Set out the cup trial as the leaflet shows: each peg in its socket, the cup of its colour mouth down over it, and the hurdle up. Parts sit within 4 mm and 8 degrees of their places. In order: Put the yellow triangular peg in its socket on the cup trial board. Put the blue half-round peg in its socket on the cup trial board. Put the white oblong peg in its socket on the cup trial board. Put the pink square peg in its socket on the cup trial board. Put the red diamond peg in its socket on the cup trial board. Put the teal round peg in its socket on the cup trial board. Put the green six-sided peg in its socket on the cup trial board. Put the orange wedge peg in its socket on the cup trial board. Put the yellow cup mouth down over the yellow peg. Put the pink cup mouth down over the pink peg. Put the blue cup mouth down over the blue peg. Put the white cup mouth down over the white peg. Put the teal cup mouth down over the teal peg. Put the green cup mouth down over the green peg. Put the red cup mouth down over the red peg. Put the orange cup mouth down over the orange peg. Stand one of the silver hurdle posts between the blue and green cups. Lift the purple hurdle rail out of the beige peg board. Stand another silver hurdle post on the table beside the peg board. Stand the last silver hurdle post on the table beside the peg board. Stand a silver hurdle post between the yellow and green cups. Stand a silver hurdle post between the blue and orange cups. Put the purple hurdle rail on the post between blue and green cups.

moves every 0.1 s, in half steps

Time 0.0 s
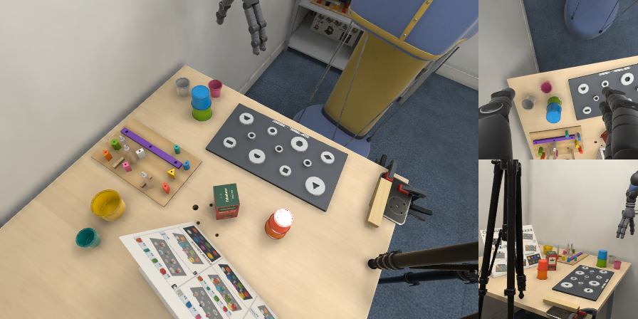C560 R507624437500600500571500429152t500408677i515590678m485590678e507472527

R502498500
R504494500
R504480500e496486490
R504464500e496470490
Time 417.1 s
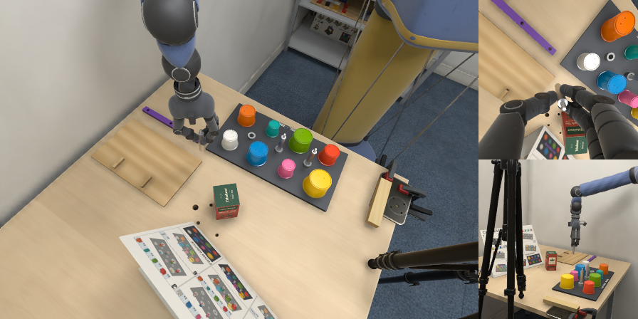C560 R482651356506600502598494516001t500488676i515512678m485510678e476525455

R595494562502438498500
R595494560502436498500
R597498560502438498500
R593506560500440498500e505526532
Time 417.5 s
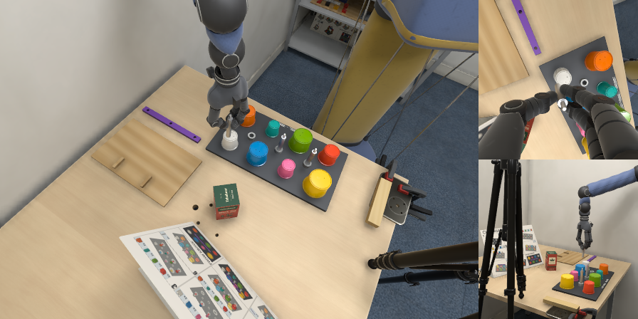C560 R503651369503600505580494560001t500488676i515512678m485510678e477522460

R591524558500440498500e502530524
R595542560500438498500e502522502
R565550541502460498500e496508484
R530548523502480498500e496510478
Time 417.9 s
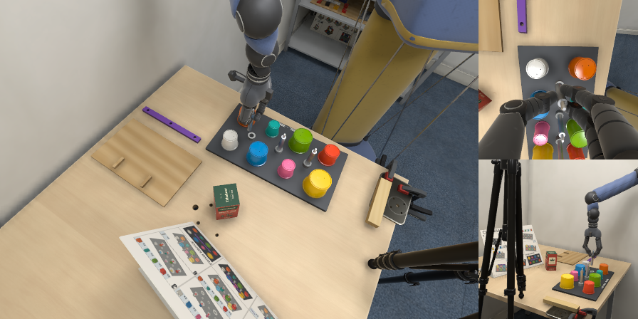C560 R520659380501600507551493586001t500488676i515511678m485510678e477526461

R512530506
R504516504
R502506504500500500500
R502502502
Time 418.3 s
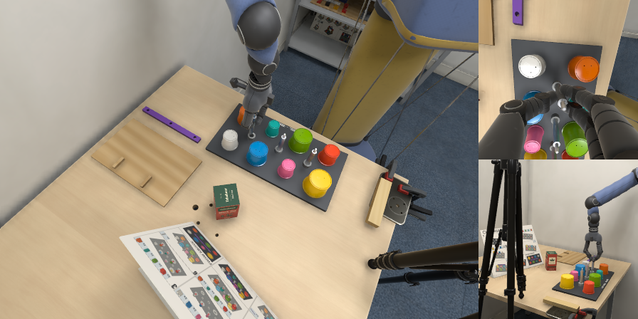C560 R521665381502600507548493587001t500488676i515511678m485510678e476527458

hold
R502498500
hold
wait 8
R500498500
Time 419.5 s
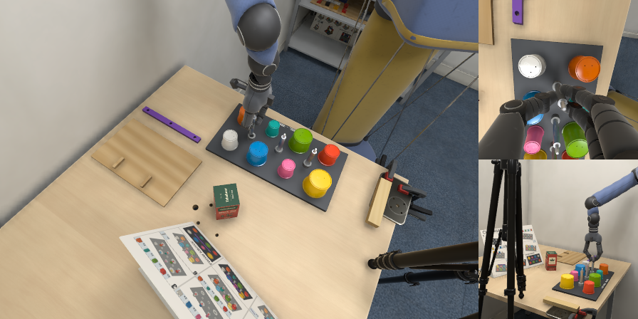C560 R521665381502600507548493587001t500488676i515511678m485510678e476527458

hold
hold
hold
R504498500500500498500
R506500496502500494500
